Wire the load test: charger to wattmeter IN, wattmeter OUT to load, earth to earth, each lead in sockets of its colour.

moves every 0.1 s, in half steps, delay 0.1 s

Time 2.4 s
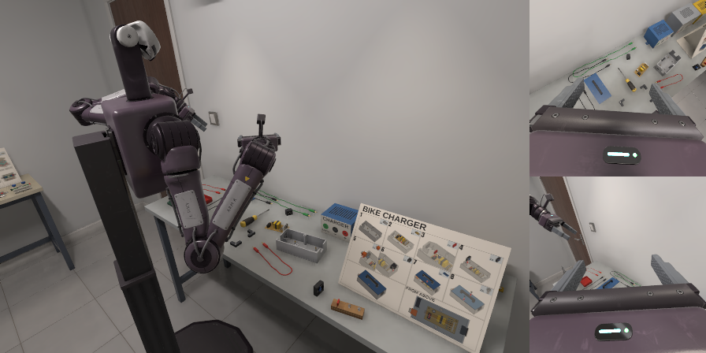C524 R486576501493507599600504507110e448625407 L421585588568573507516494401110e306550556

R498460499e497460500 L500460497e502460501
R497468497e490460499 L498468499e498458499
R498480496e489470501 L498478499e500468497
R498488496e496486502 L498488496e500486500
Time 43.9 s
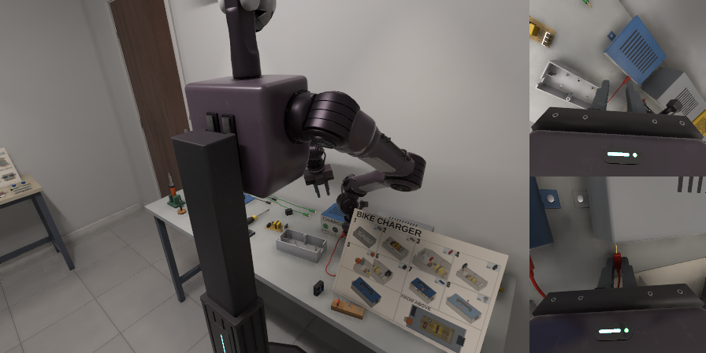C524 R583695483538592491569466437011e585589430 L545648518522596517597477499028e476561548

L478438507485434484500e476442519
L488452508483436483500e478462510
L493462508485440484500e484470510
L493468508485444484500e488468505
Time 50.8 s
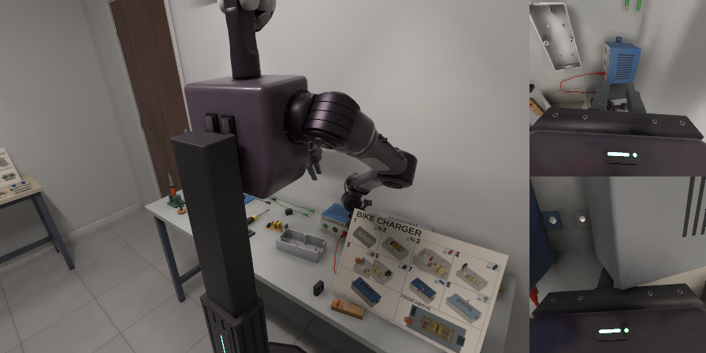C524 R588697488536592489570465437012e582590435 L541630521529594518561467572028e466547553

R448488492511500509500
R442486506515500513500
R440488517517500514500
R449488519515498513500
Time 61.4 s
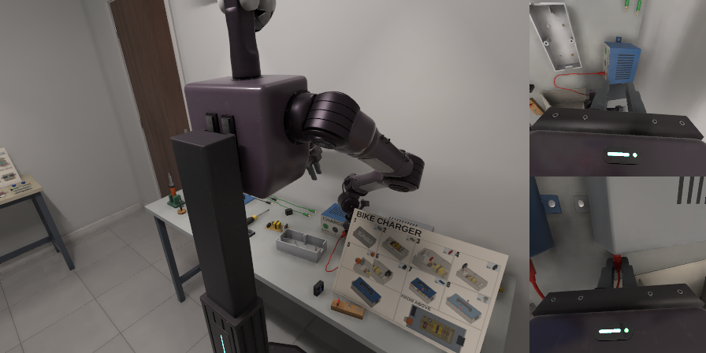C524 R585695484537593491570466437012e584590431 L540630521529594519561467572028e466547553

R510502498
R510502498
R508504499
R506504502
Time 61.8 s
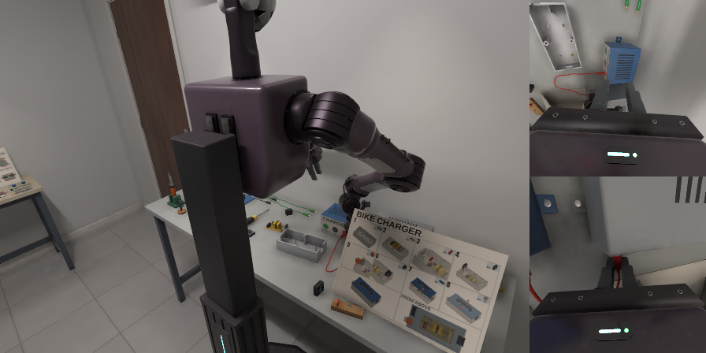C524 R585696483537592491570466437012e584590430 L541630521529594519561467572028e466547553

R502502504
R500500506
R499500507
R498500509
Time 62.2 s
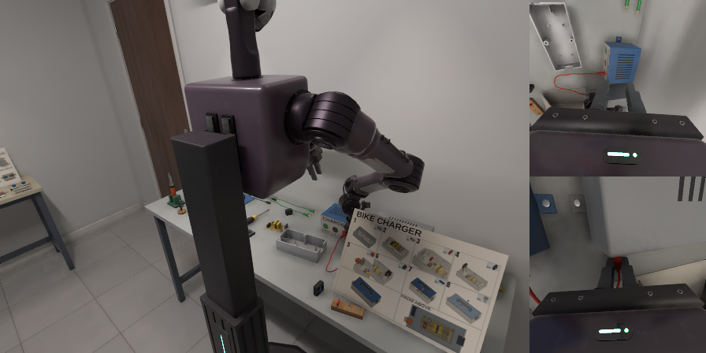C524 R585696483537592490569466437012e584590431 L541630521529594519561467572028e466547553

R498500509
R496496510
R495494509
hold
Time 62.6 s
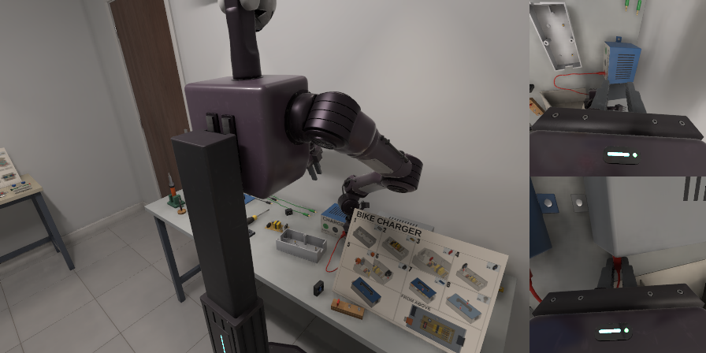C524 R585697484537592490569465437012e583591431 L541630521529594519561467572028e466547553

R498494509
R498494509
R498492509
R501492508
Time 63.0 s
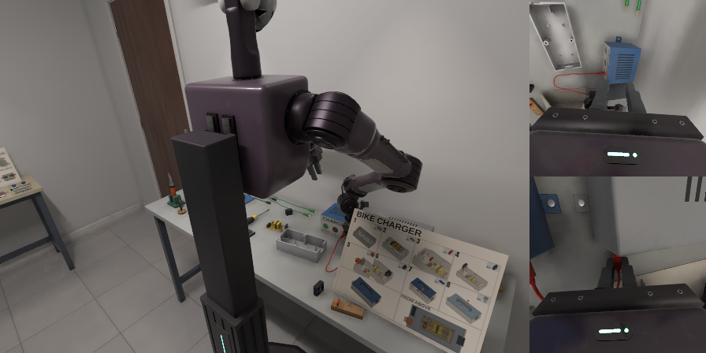C524 R584696484537592490569465437012e583591432 L541630521529594519561467572028e466547553

R502492507
R503492505
R503490505
hold
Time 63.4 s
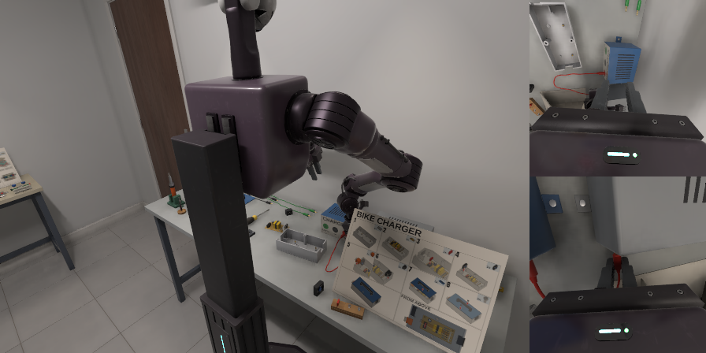C524 R584696484537593490570466437012e583590432 L541630521529594519561467572028e466547553

R506492502
hold
R507494501
hold
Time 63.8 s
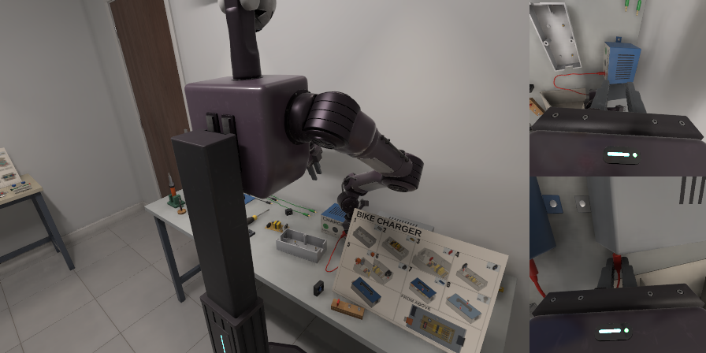C524 R584695484537593490570466437012e584590431 L541630521529594519561467572028e466547553

R510496501
R511496499
hold
R510498498
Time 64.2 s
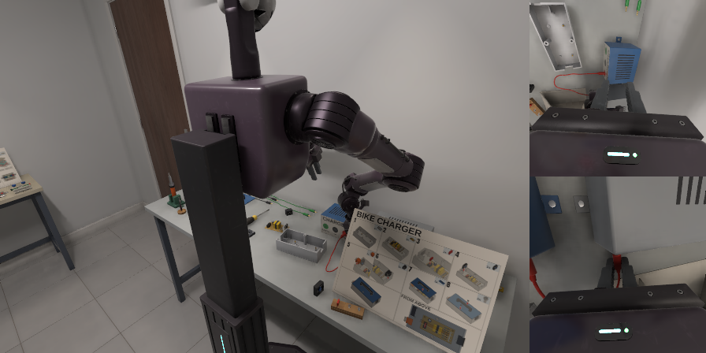C524 R584695484537593491570466437012e584590431 L540630521529594519561467572028e466547553

R513500498
hold
R508500499
R508500499
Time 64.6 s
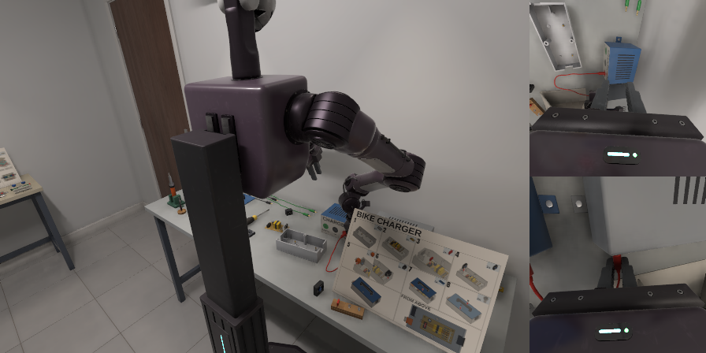C524 R585695483537593491570466437012e585590430 L540630521529594519561467572028e466547553

R508502499
hold
R506502500
R504502501
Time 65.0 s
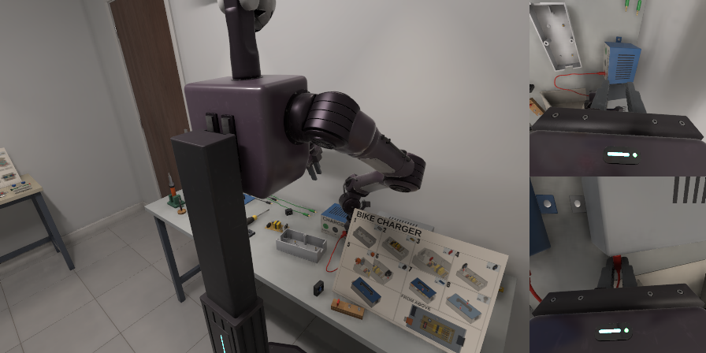C524 R585695483537592491570466437012e585590430 L540630521529594519561467572028e466547553

R504502501
R503502503
R502504504
hold
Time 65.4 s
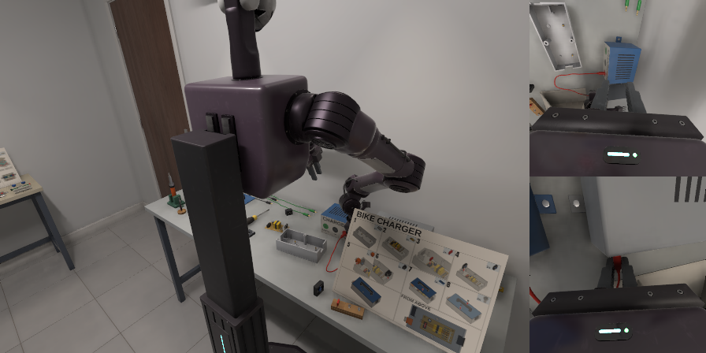C524 R586696483537592491569466437012e584590430 L541630521529594519561467572028e466547553

R500500506
R500500506
R499500507
R499500507
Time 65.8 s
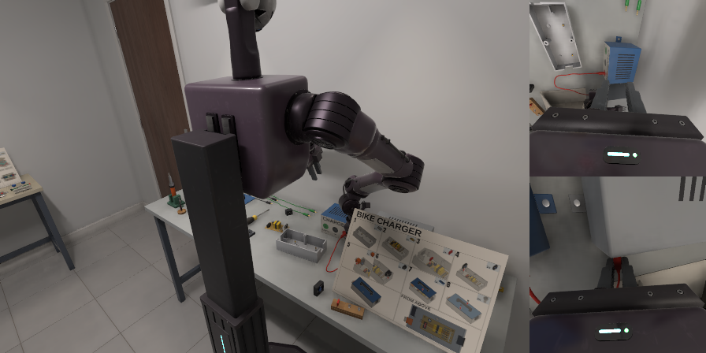C524 R585697483537592490569466437012e584590431 L541630521529594519561467572028e466547553

R498498509
hold
R498498509
R498496509
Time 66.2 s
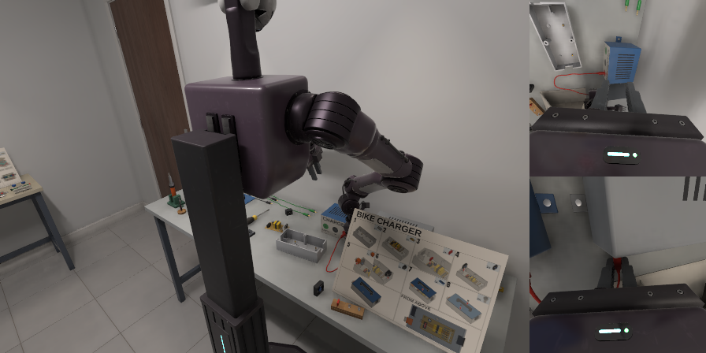C524 R585697483537592490569465437012e583591431 L541630521529594519561467572028e466547553

R496496510
hold
R498494509
hold
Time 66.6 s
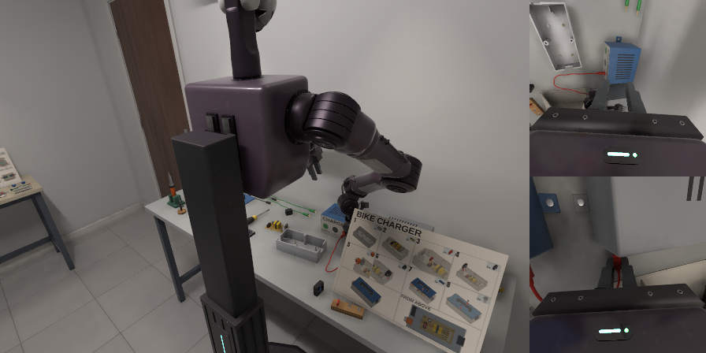C524 R584697484537592490569465437012e583591432 L541630521529594519561467572028e466547553

R499494507
R499492507
R499492507
R501494508
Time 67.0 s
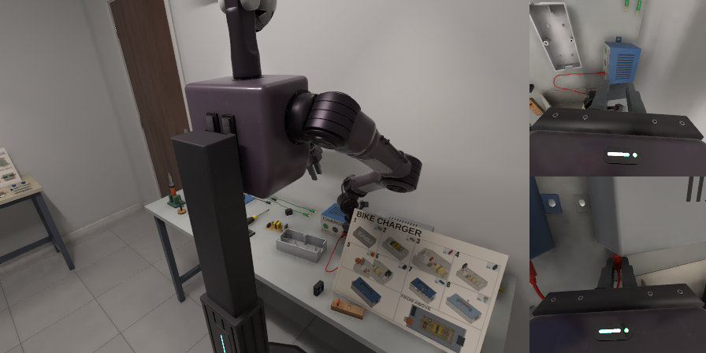C524 R584696484537592490569466437012e583591432 L541630521529594519561467572028e466547553

R502492507
hold
R502492507
R503492505
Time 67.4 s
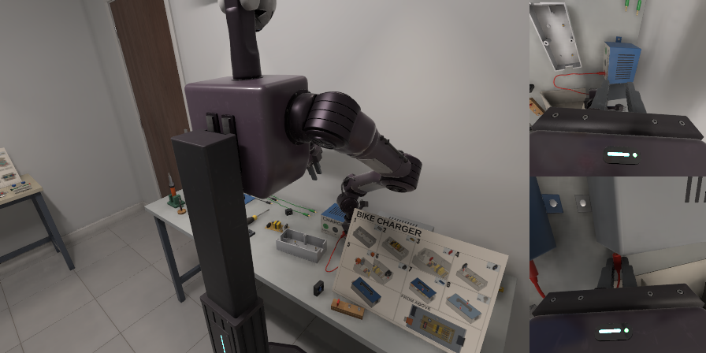C524 R584696485537592490569466437012e583591432 L541630521529594519561467572028e466547553

hold
R505492504
R505490504
R506492502
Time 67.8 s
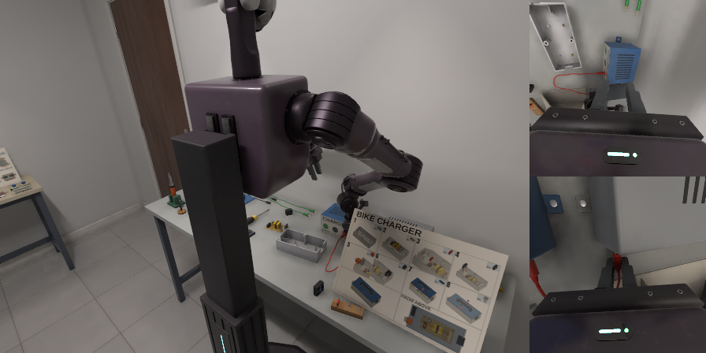C524 R584695485537593490570466437012e583590432 L541630521529594519561467572028e466547553

R506494502
R509494502
hold
R508494499
R511496499
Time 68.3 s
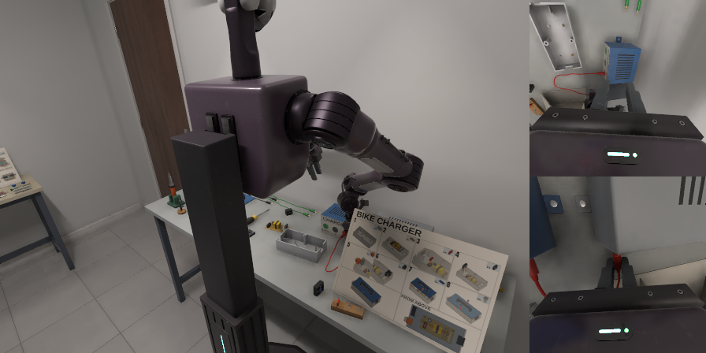C524 R584695484537593490570466437012e584590431 L540630521529594519561467572028e466547553

hold
R510496498
R510498498
R510500498
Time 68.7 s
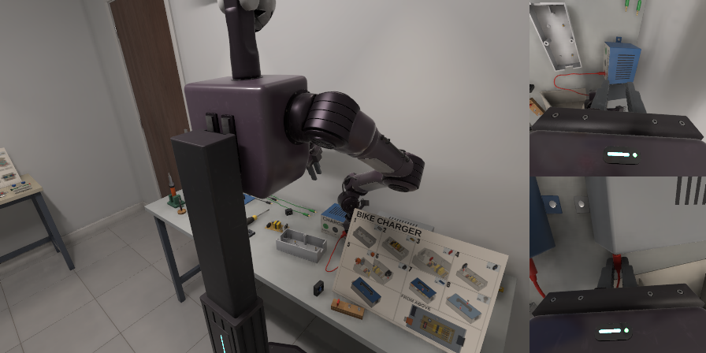C524 R585694484537593491570466437012e584590431 L540630521529594519561467572028e466547553

hold
R508498499
R508500499
hold
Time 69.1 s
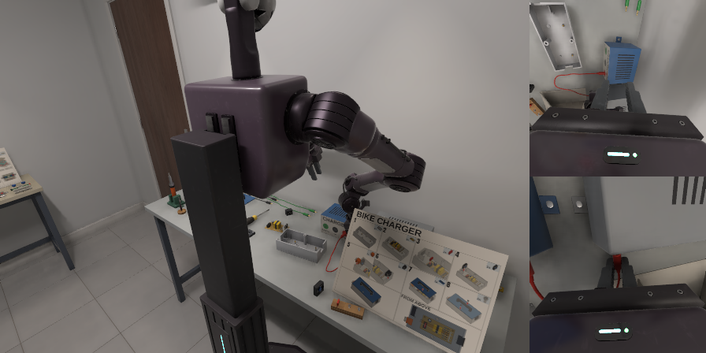C524 R585695483537592491570466437012e585590430 L541630521529594519561467572028e466547553

R508500499
R508502499
R508502499
hold
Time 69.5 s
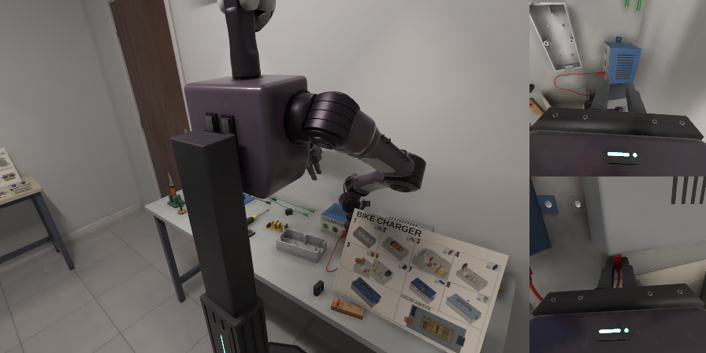C524 R585695483537592491570466437012e585590430 L540630521529594519561467572028e466547553

R506502500
hold
R506502502
R504502501
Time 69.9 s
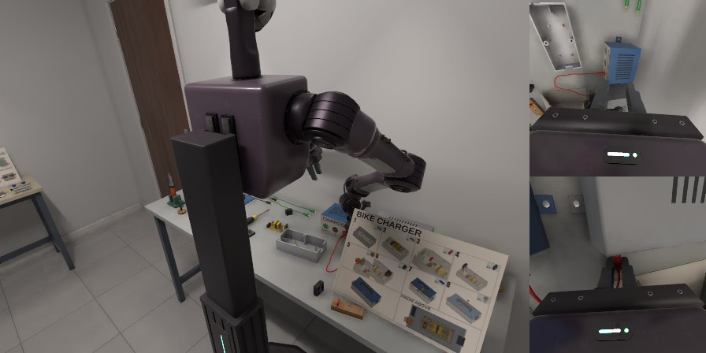C524 R586695483537592491570466437012e585590430 L541630521529594519561467572028e466547553

R503502503
R503502503
R502502504
R502502504
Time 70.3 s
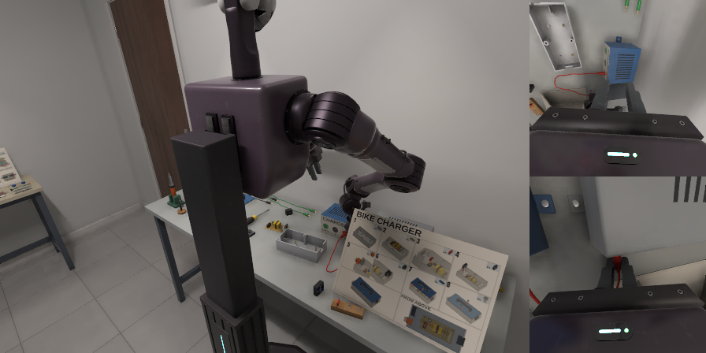C524 R586696483537592491569466437012e584590430 L541630521529594519561467572028e466547553

R500502506
hold
R500500506
R499500507
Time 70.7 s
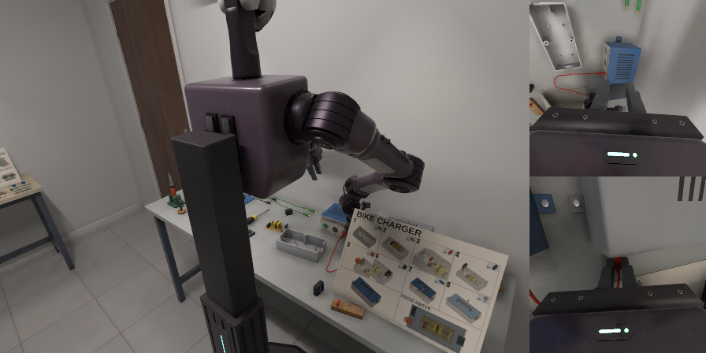C524 R586697483537592491569466437012e584590430 L541630521529594519561467572028e466547553

hold
R499500507
hold
R499498507
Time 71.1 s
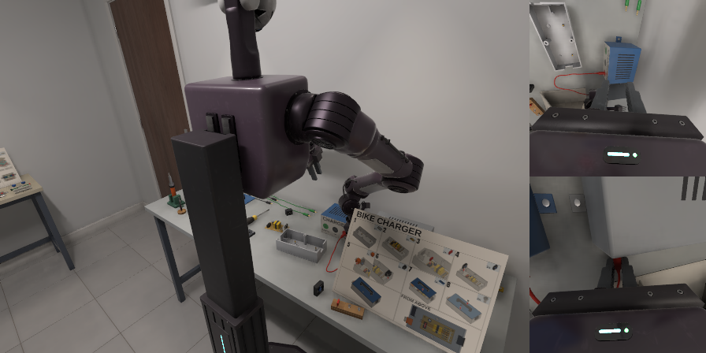C524 R585697483537592490569465437012e584591431 L541630521529594519561467572028e466547553

R496496507
R498498509
R499498507
R499496507
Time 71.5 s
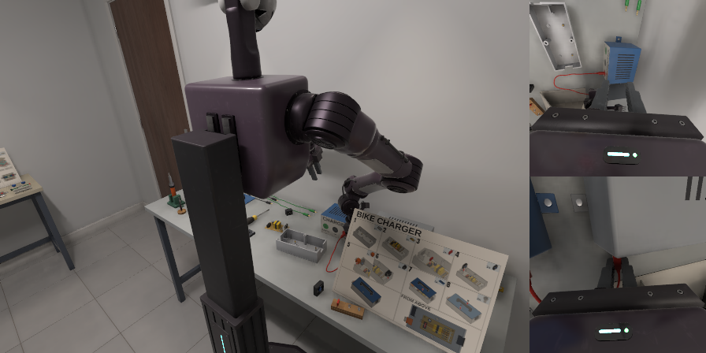C524 R585697484537592490569465437012e583591431 L541630521529594519561467572028e466547553

R498494509
R498496509
R498496509
R498494509
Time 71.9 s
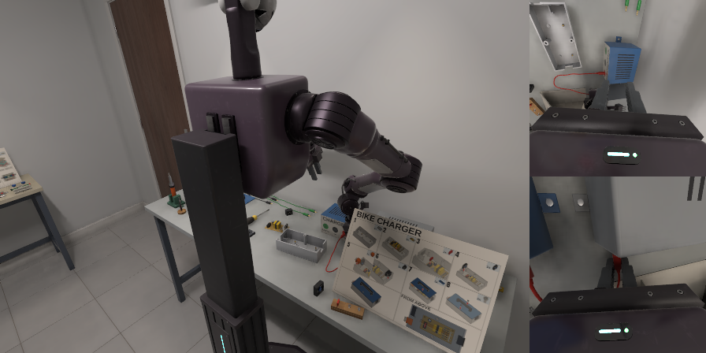C524 R584697484537592490569465437012e583591432 L541630521529594519561467572028e466547553

hold
hold
R501492508
hold
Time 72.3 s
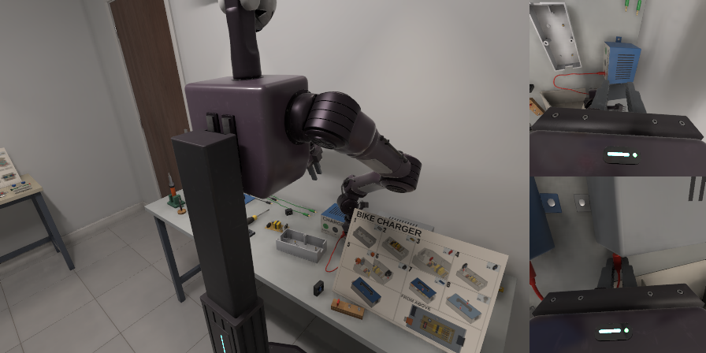C524 R584697484537592490569465437012e583591432 L541630521529594519561467572028e466547553

R499492507
R502492507
R502492507
hold
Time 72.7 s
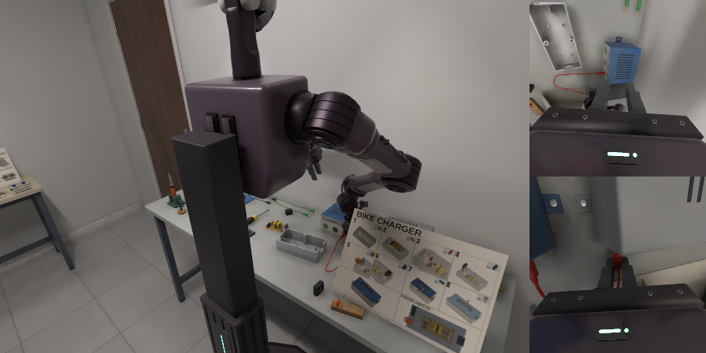C524 R584696485537592490569466437012e583591432 L541630521529594519561467572028e466547553

R503492505
R505492504
R505492504
R505492504
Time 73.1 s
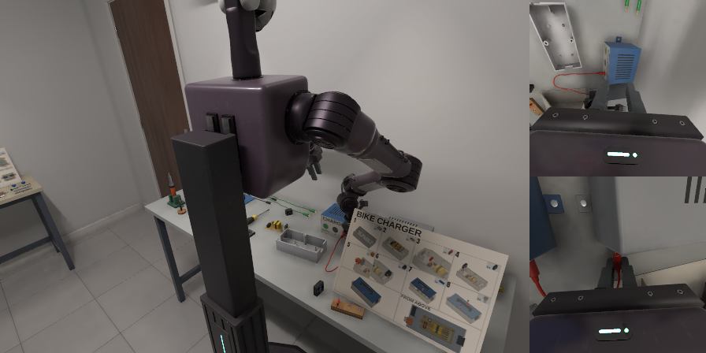C524 R584696485537593490570466437012e583591432 L541630521529594519561467572028e466547553

R505492504
R506492502
hold
R507494504
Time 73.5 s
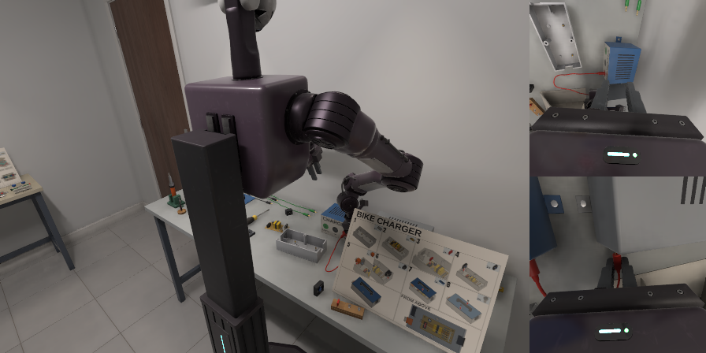C524 R584695485537593490570466437012e583590431 L541630521529594519561467572028e466547553

R509494502
hold
R508494499
R510494501
R510496501
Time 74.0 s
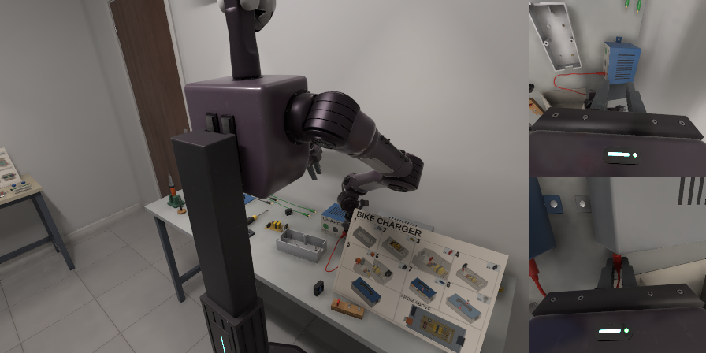C524 R584694484537593491570466437012e584590431 L540630521529594519561467572028e466547553

R511496499
hold
R508498499
R510498498
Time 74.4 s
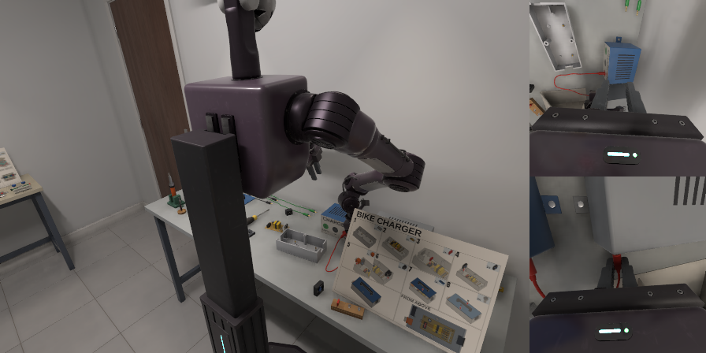C524 R585694484537593491570466437012e584590430 L540630521529594519561467572028e466547553

R510500498
R508500499
hold
hold
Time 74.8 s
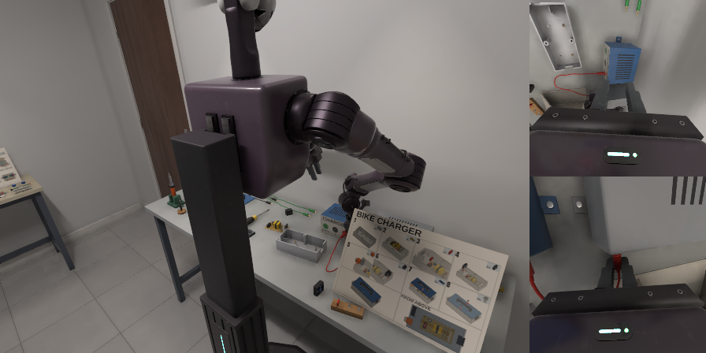C524 R585694483537592491570466437012e585590430 L540630521529594519561467572028e466547553

R504502495 L501514498491488498500
R501506493 L504530498481476497500
R498512493501500498500 L508542497471464496500
R498514496 L508552497464454496500
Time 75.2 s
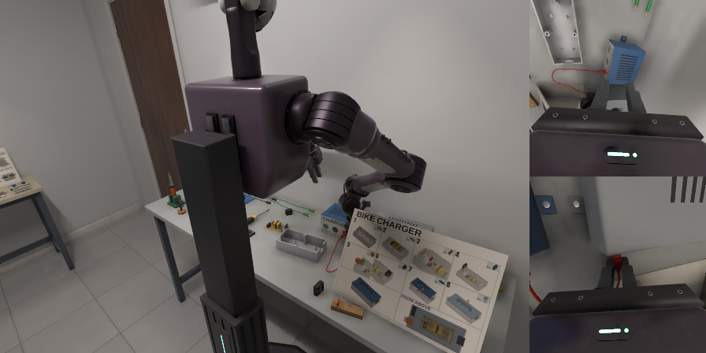C524 R586696483538592491569466436012e585590430 L542635521528595513550474582028e464549554

R498508499501500498500 L507558495463450497500
L505558494462450499500
R497500497 L507558495462448501500
L508560497461448506500e498540490
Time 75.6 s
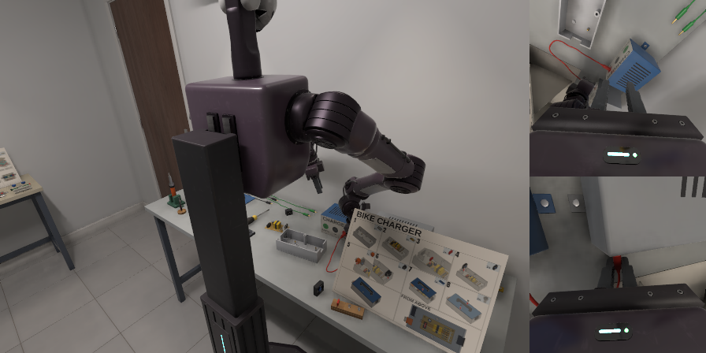C524 R586697483538592492569466436012e584591430 L543648521527596496514501599028e460560553

L510560495461448509500e505538488
L511558496462448510500
L510558495461450511500
L507558495461450514500
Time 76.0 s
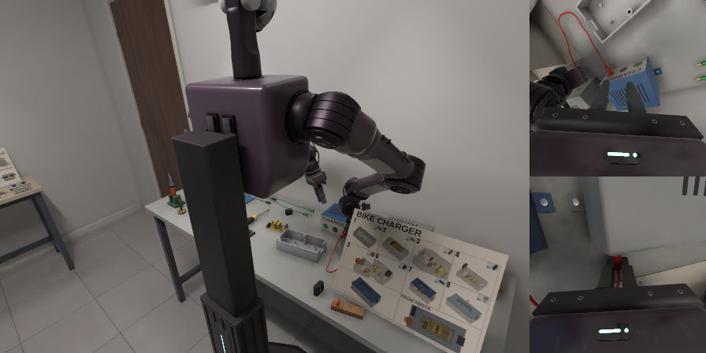C524 R586698483538592492569466436012e584591430 L546662520526594477473529592028e460569550

L508558497464450517500
L508560497465454520500
L505568497470462516500
L505572497478472513500
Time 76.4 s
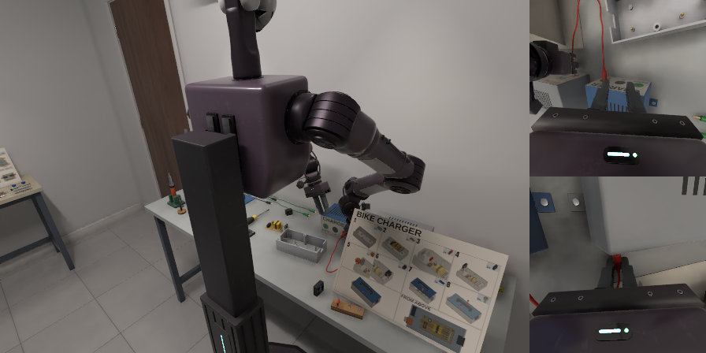C524 R585698483538592492569466436012e584591429 L548676520524589461438545564028e464579545

L503560497489486506500
L498542499499496502500
L496522499
hold
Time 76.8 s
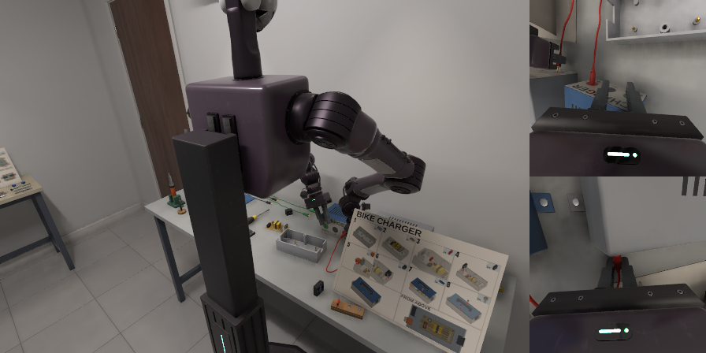C524 R586698483538592492569466436012e584591429 L548688520524587456430547554028e470586539

L498498499500500500500
hold
hold
hold
hold
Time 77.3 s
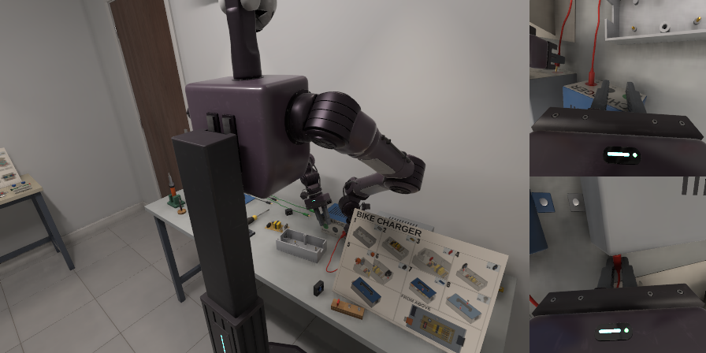C524 R586698483538592492569466436012e584591429 L549688519524587456430547554028e470587538

L498496499
hold
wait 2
R495498496497502503500 L498498499
R494498495492502506500
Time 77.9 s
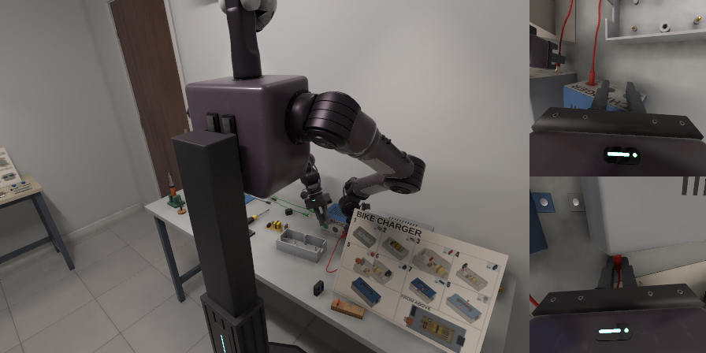C524 R586698483538592492569466436012e584591429 L549688520524587456430547554028e470586538

R495498496491502508500
R496498499491504508500
R496498499491504508500
R496498499491504508500
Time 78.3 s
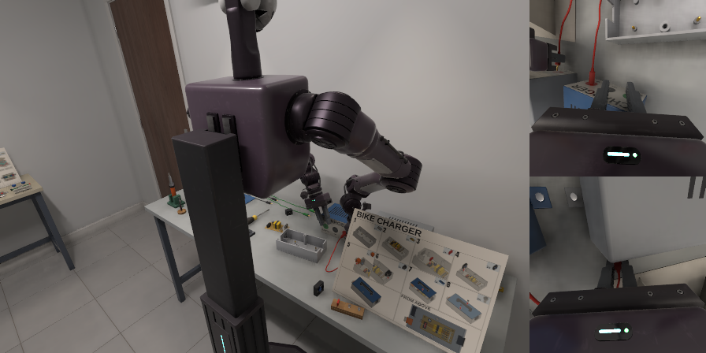C524 R585698482533593485570466437012e582591432 L549688520524587456430547554028e470586538

hold
hold
hold
hold
R501498498
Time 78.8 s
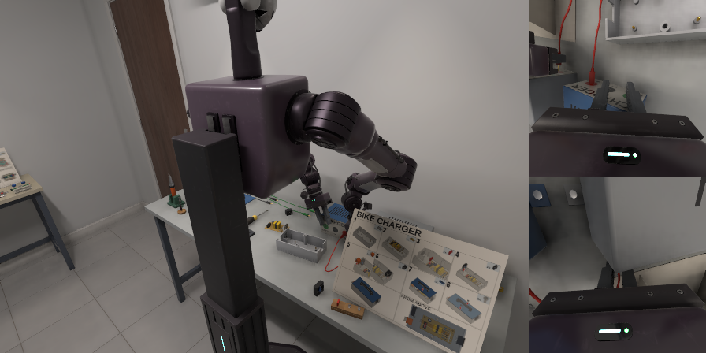C524 R584698482529594481570465437012e581591435 L549688520524587456430547554028e470586538

R503498503
R505496504
R503496505
R503496505503500500500
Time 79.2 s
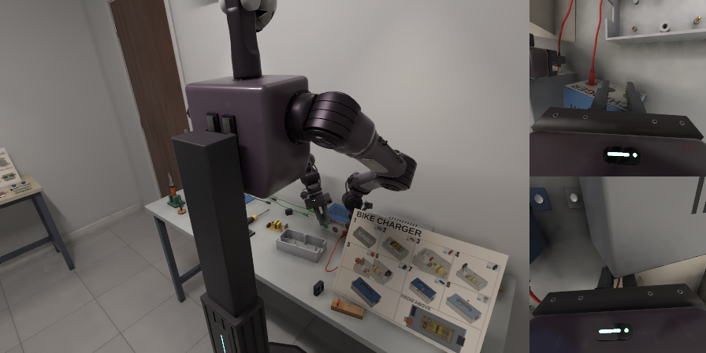C524 R585697483529594481570465437012e581591435 L549688520524587456430547554028e470586538

R503496505505498497500
R503494505508496494500
R502492507509496492500
R502488507511496491500
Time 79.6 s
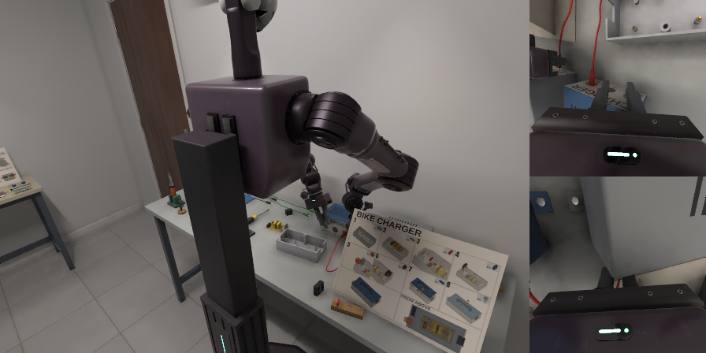C524 R586698484531594484570466437012e582591434 L549688519524587456430547554028e470586538

R502488510511496491500
R504488511511498491500
R504488511508498491500
hold
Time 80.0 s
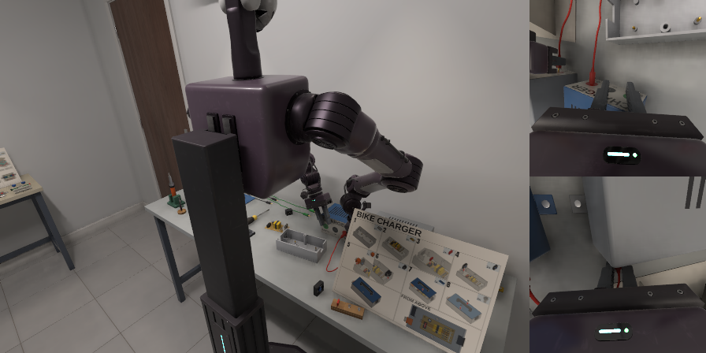C524 R586697484536593489570466437012e583591432 L549688519524587456430547554028e470586538

hold
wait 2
R502486510
R502484510
R501484511
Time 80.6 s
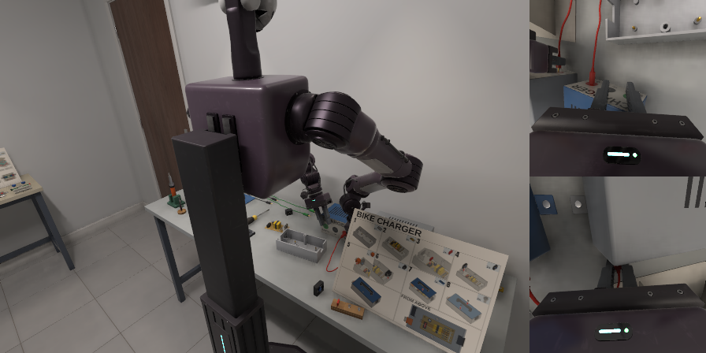C524 R586697484536593489570465437012e583591432 L549688519524587456430547554028e470586538

R501484511
R504486511
R505488512
R505490512
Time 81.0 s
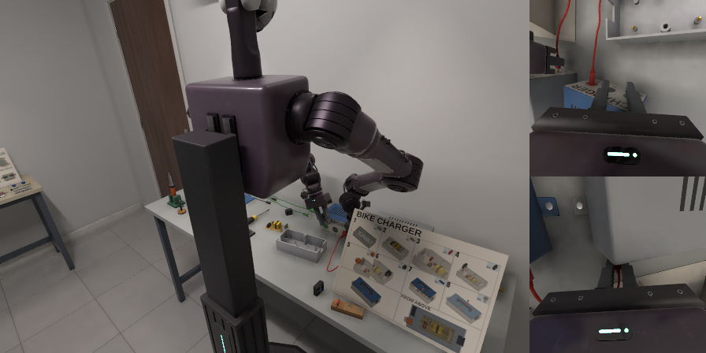C524 R586696485536593490570466437012e583590432 L549688520524587456430547554028e470586538

R508492512
R510494513
R511496515
R514498517505500497500
